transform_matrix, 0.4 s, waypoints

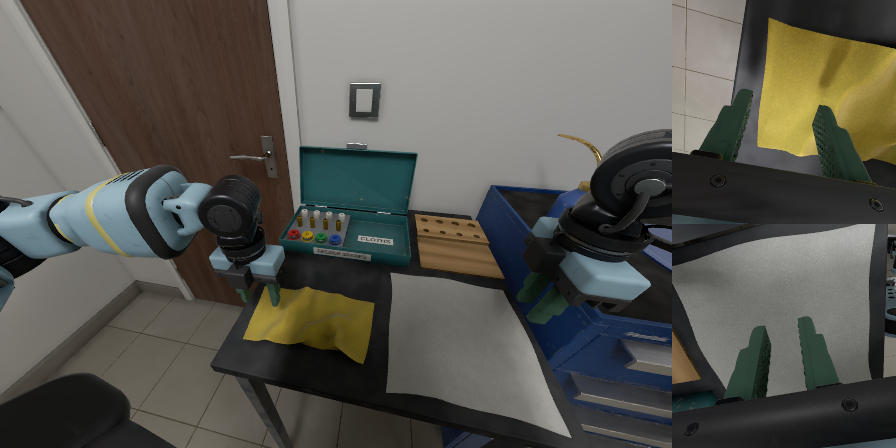R 502 -176 126, 1 1 -100, -99 -15 -1, 24. L 421 264 44, 0 0 -100, 19 -98 0, 50. Base. Head 20 36. Camera 213 30 417, 76 28 -58, 34 -94 0
right matrix: 0.151 -0.989 0.010 0.502 -0.989 -0.151 0.007 -0.176 -0.006 -0.011 -1.000 0.126; gripper: 0.024
left matrix: 0.982 0.190 -0.002 0.421 0.190 -0.982 -0.004 0.264 -0.003 0.004 -1.000 0.044; gripper: 0.050
base: 0.000 0.000 0.000
head: 0.351 0.620

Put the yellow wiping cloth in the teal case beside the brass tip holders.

left matrix: 0.965 0.261 0.004 0.418 0.261 -0.965 -0.018 0.266 0.000 0.019 -1.000 0.024
